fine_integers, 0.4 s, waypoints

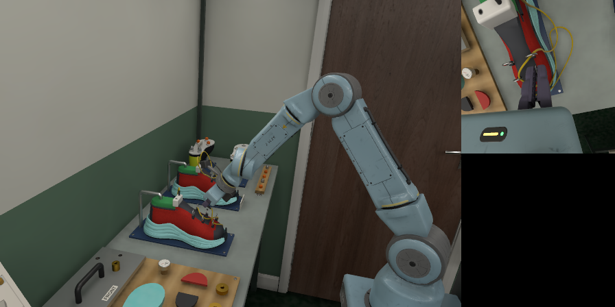R 616 -186 129, 59 -8 -81, -14 -99 0, 4. Camera 367 722 630, 19 -92 -33, -97 -22 7
61605,-18599,12905,29407,-2081,9634,407

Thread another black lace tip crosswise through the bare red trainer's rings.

62595,-22157,12508,29776,-2136,8382,0
